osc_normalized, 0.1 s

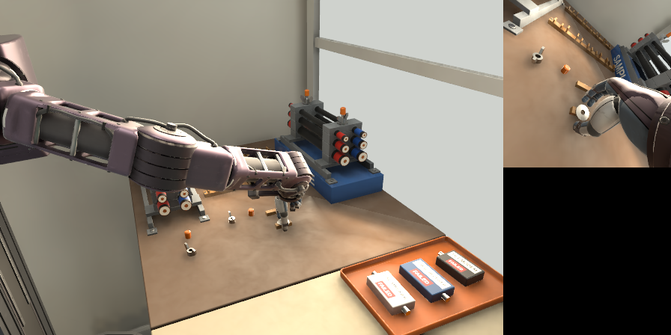R 576 -171 17, 1 0 -100, 32 95 0, 38, tips 12 14 104, 20 65 106, 6 65 105, -8 34 55, -18 33 51. Base. Camera 284 -857 529, 28 85 -44, 94 -34 -7

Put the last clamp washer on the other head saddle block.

[0.000, 0.000, 0.000, 0.000, 0.000, 0.000, 0.11, 0.000, 0.016, 0.000, 0.000, -0.019, -0.003, 0.000, -0.018, 0.000, 0.000, 0.000, 0.000, 0.000, 0.000, 0.000, 0.000, 0.000, 0.000]
